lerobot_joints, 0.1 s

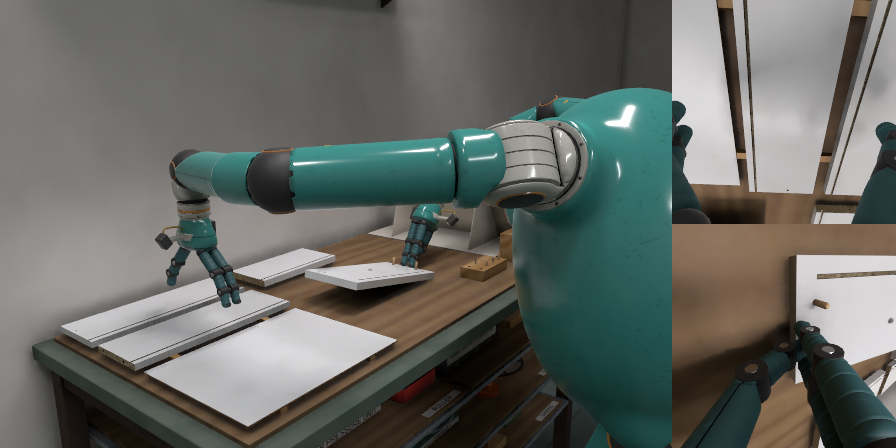R joints 99 58 -104 80 140 -47 -81, 539 -131 36, -6 54 -84, -12 83 55, 0, tips 0 18 140, 12 18 157, -12 20 157. L joints 82 66 -62 59 -92 88 17, 587 432 89, 0 1 -100, 99 10 0, 126, tips 0 92 135, 12 -91 135, -12 -90 136. Torso joints 450. Base. Camera -387 979 480, 71 -66 -24, -68 -73 -3
{"right_j1.pos": 99.2, "right_j2.pos": 57.5, "right_j3.pos": -103.6, "right_j4.pos": 79.9, "right_j5.pos": 139.6, "right_j6.pos": -47.4, "right_j7.pos": -81.3, "right_grip.pos": 0, "right_thumb_x.pos": 0.0, "right_thumb_y.pos": 17.8, "right_thumb_z.pos": 140.4, "right_index_x.pos": 11.5, "right_index_y.pos": 18.1, "right_index_z.pos": 157.3, "right_middle_x.pos": -11.5, "right_middle_y.pos": 19.8, "right_middle_z.pos": 157.4, "left_j1.pos": 82.3, "left_j2.pos": 65.9, "left_j3.pos": -62.3, "left_j4.pos": 59.2, "left_j5.pos": -92.3, "left_j6.pos": 87.6, "left_j7.pos": 17.2, "left_grip.pos": 100, "left_thumb_x.pos": 0.0, "left_thumb_y.pos": 91.5, "left_thumb_z.pos": 134.9, "left_index_x.pos": 11.5, "left_index_y.pos": -90.6, "left_index_z.pos": 135.5, "left_middle_x.pos": -11.5, "left_middle_y.pos": -90.4, "left_middle_z.pos": 135.7, "t1.pos": 450.2, "forward.pos": 0.0, "left.pos": 0.0, "turn_left.pos": 0.0}

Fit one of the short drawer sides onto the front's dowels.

{"right_j1.pos": 99.3, "right_j2.pos": 57.1, "right_j3.pos": -104.2, "right_j4.pos": 79.8, "right_j5.pos": 138.9, "right_j6.pos": -47.1, "right_j7.pos": -80.9, "right_grip.pos": 0, "right_thumb_x.pos": 0.0, "right_thumb_y.pos": 32.5, "right_thumb_z.pos": 127.2, "right_index_x.pos": 11.5, "right_index_y.pos": -1.9, "right_index_z.pos": 152.3, "right_middle_x.pos": -11.5, "right_middle_y.pos": 13.9, "right_middle_z.pos": 156.7, "left_j1.pos": 82.4, "left_j2.pos": 65.8, "left_j3.pos": -62.4, "left_j4.pos": 59.3, "left_j5.pos": -92.4, "left_j6.pos": 87.7, "left_j7.pos": 17.4, "left_grip.pos": 100, "left_thumb_x.pos": 0.0, "left_thumb_y.pos": 91.5, "left_thumb_z.pos": 134.9, "left_index_x.pos": 11.5, "left_index_y.pos": -91.0, "left_index_z.pos": 135.2, "left_middle_x.pos": -11.5, "left_middle_y.pos": -90.8, "left_middle_z.pos": 135.4, "t1.pos": 449.7, "forward.pos": 0.0, "left.pos": -0.1, "turn_left.pos": 0.0}
